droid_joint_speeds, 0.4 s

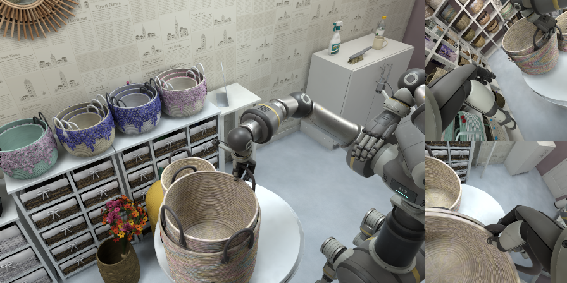R joints -22 145 44 66 122 -108 173, 668 -341 1149, 32 7 -95, -86 -40 -32, 2, tips 13 31 104, 18 45 106, 8 46 105, -10 41 102, -24 41 92. L joints 162 10 -66 93 103 -115 88, 429 -63 1352, 0 0 -100, -100 0 0, 81, tips 13 10 103, 18 -89 104, 3 -90 105, -11 -90 102, -24 -88 86. Torso joints 170. Camera 1154 306 1935, -41 -67 -61, -84 54 -3

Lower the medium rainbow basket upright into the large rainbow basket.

[0.01, 0.00, 0.00, 0.00, 0.00, -0.01, 0.00, 1.00, 0.000, 0.000, 0.000, 0.000, 0.000, -0.002, -0.001, -0.002, -0.003, 0.000, 0.000, 0.000, 0.000, 0.000, 0.000, 0.00, 0.00, 0.00, 0.00, 0.00, 0.00, 0.00, 0.00, 0.000, 0.000, 0.000, 0.000, 0.000, 0.000, 0.000, 0.000, 0.000, 0.000, 0.000, 0.000, 0.000, 0.000, 0.000, 0.000]
